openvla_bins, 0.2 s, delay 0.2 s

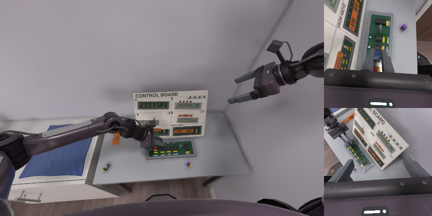R 273 -67 467, -54 22 81, 50 -69 52, 110. L -8 178 672, 67 43 61, 9 77 -64, 15. Base. Camera 746, 0 -64 -77

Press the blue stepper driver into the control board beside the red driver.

128 128 128 128 128 128 255 129 138 140 128 128 128 0 128 128 128
